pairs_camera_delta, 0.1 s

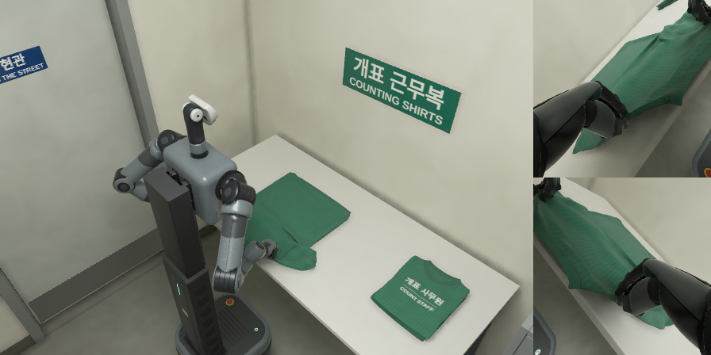R 3 363 2050, 9 67 73, 48 -68 56, 0, tips 16 45 121, 24 56 124, 6 55 124, -13 51 121. L -199 208 2235, 16 72 68, -92 35 -15, 0, tips 17 -44 121, 25 -58 124, 6 -58 124, -13 -53 121. Base. Camera 1668, -4 -75 -65

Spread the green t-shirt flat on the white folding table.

R: position x=-15 y=+12 z=-5 rotation rx=+0.8 ry=+0.6 rz=-0.1 thumb thumb_x=+4 thumb_y=+21 thumb_z=-10 index index_x=-1 index_y=-16 index_z=-7 middle middle_x=+0 middle_y=-7 middle_z=-3 ring ring_x=+0 ring_y=+1 ring_z=+0 | L: position x=-14 y=+12 z=-5 rotation rx=+0.3 ry=+0.3 rz=-1.2 thumb thumb_x=+3 thumb_y=-21 thumb_z=-10 index index_x=-1 index_y=+16 index_z=-7 middle middle_x=+0 middle_y=+6 middle_z=-3 ring ring_x=+0 ring_y=+0 ring_z=+0 | base forward=+0 left=+0 turn_left=+0.0
